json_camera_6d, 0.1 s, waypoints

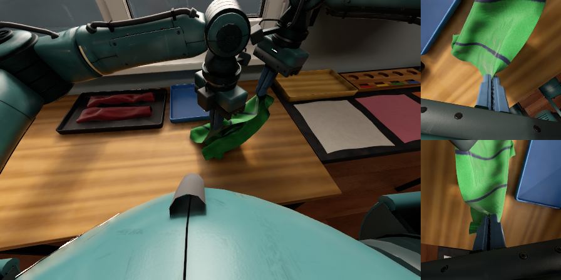R 142 -139 436, -18 62 77, -54 -71 45, 2. L 14 -42 398, -4 58 82, 63 65 -43, 2. Base. Head -6 52. Camera 433, 0 -62 -78
{"right": {"position": [0.142, -0.139, 0.436], "rotation": [-0.822, 0.336, -0.460, -0.541, -0.712, 0.447], "gripper": 0.002}, "left": {"position": [0.014, -0.042, 0.398], "rotation": [0.778, -0.494, 0.388, 0.627, 0.651, -0.428], "gripper": 0.002}, "base": [0.000, 0.000, 0.000], "head": [-0.101, 0.899]}

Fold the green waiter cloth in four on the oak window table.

{"right": {"position": [0.135, -0.151, 0.407], "rotation": [-0.866, 0.291, -0.407, -0.466, -0.765, 0.445], "gripper": 0.000}, "left": {"position": [-0.008, -0.067, 0.380], "rotation": [0.841, -0.422, 0.337, 0.537, 0.720, -0.440], "gripper": 0.001}, "base": [0.000, 0.000, 0.000], "head": [-0.100, 0.897]}
